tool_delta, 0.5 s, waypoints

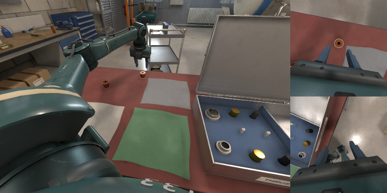R 413 245 -20, 16 98 9, 44 1 -90, 68. L -20 320 681, 5 96 26, 97 1 -23, 52. Base. Head 43 40. Camera 414, 0 64 77, 100 0 0

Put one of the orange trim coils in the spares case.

R500500500500500500500 L501501538500500502497 B500500500 E500500
